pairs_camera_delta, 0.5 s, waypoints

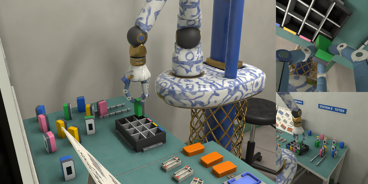R 5 30 1052, 3 91 41, -48 -35 81, 28, tips 0 -20 145, 20 11 146, -20 11 145. Base. Camera 553, -4 -92 -38

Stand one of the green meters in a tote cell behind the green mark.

position x=+0 y=+15 z=+6 rotation rx=+0.0 ry=+0.4 rz=+0.2 grip=-15 thumb thumb_x=+0 thumb_y=+8 thumb_z=-4 index index_x=-16 index_y=-6 index_z=-7 middle middle_x=+16 middle_y=-5 middle_z=-7 | base forward=+0 left=+0 turn_left=+0.0
